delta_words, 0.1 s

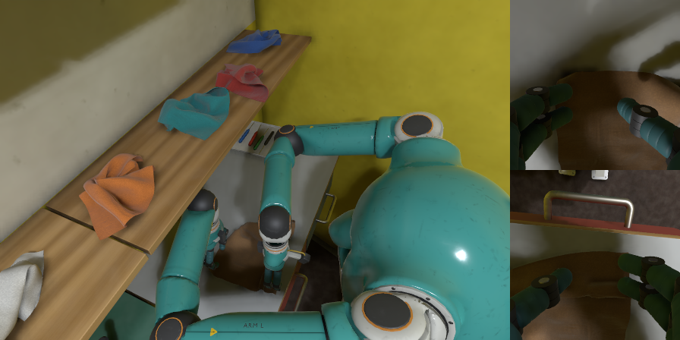R 2 788 379, 0 100 -1, -28 -1 -96, 40, tips 0 -29 145, 12 28 146, -12 28 146. L -169 793 445, -1 100 0, 42 0 91, 39, tips 0 29 146, 12 -28 147, -12 -28 147. Base. Camera 1659, -5 71 70, 100 7 0

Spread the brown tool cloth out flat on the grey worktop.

R down 10 near 1 open 1t500500500i500500500m500500500 L right 2 down 9 near 1 tipnear 1t500500500i500500501m500501500 B500500500
